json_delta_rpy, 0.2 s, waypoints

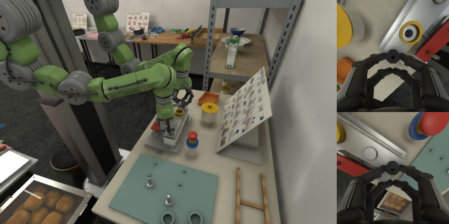R 465 -54 126, 0 0 -100, 55 -83 0, 24, tips 18 -20 147, 18 20 146, -18 7 142, -18 -7 142. L 469 167 125, 0 -1 -100, -82 -57 0, 24, tips 19 20 146, 18 -20 146, -18 -7 142, -18 6 142. Camera 682 -530 633, -31 72 -62, 93 35 -5

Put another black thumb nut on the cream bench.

{"right": {"position": {"x": -0.3, "y": -0.8, "z": 13.4}, "rotation": {"roll": 0.0, "pitch": -0.1, "yaw": 1.7}, "grip": 0.07, "thumb": {"thumb_x": -0.2, "thumb_y": 12.1, "thumb_z": -4.3}, "index": {"index_x": 0.0, "index_y": -16.0, "index_z": -5.5}, "middle": {"middle_x": 0.0, "middle_y": -2.2, "middle_z": -0.9}, "ring": {"ring_x": 0.0, "ring_y": 1.9, "ring_z": -0.9}}, "left": {"position": {"x": 0.2, "y": -0.3, "z": 12.1}, "rotation": {"roll": 0.0, "pitch": 0.1, "yaw": 1.6}, "grip": 0.08, "thumb": {"thumb_x": 0.0, "thumb_y": -11.6, "thumb_z": -4.2}, "index": {"index_x": 0.0, "index_y": 17.2, "index_z": -6.1}, "middle": {"middle_x": 0.0, "middle_y": 3.1, "middle_z": -1.4}, "ring": {"ring_x": 0.0, "ring_y": -3.2, "ring_z": -1.3}}}
